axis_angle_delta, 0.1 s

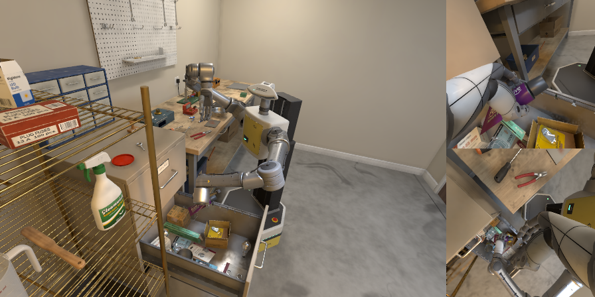R 500 59 1151, 39 66 -64, -41 -50 -76, 49, tips 13 18 134, 25 83 135, 7 84 135, -11 84 131. L 532 232 686, -34 -7 -94, -9 99 -4, 38, tips 15 -26 133, 24 -80 135, 6 -82 136, -11 -86 131. Camera 886 1086 1578, -40 -77 -49, -90 42 6

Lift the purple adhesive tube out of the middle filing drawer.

right position: 0.3 0.5 -0.3; rotation: 0.41 0.65 -0.64 9.4; gripper: 4.9; thumb: 0.0 0.0 0.0; index: 0.0 0.1 -0.1; middle: 0.0 0.0 0.0; ring: 0.0 -0.1 0.0
left position: 0.3 0.5 5.4; rotation: -0.17 0.40 0.90 7.2; gripper: 2.4; thumb: 0.1 -4.0 -1.6; index: -0.1 2.4 -0.6; middle: 0.0 1.6 -0.5; ring: 0.1 0.6 -0.1
